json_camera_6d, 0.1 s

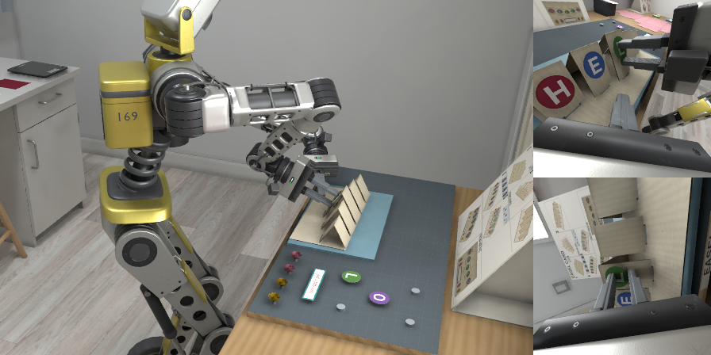R 164 51 1594, 86 50 -10, -40 79 47, 23. L 149 44 1690, 6 79 -61, -100 1 -8, 0. Base. Camera 817, 3 -90 -44
{"right": {"position": [0.164, 0.051, 1.594], "rotation": [-0.313, 0.366, -0.876, -0.399, 0.787, 0.471], "gripper": 0.023}, "left": {"position": [0.149, 0.044, 1.690], "rotation": [0.055, -0.613, -0.788, -0.997, 0.015, -0.081], "gripper": 0.000}, "base": [0.000, 0.000, 0.000]}

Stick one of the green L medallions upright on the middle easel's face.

{"right": {"position": [0.166, 0.054, 1.595], "rotation": [-0.310, 0.366, -0.878, -0.456, 0.753, 0.475], "gripper": 0.023}, "left": {"position": [0.145, 0.057, 1.698], "rotation": [0.068, -0.584, -0.809, -0.996, 0.003, -0.085], "gripper": 0.000}, "base": [0.000, 0.000, 0.000]}
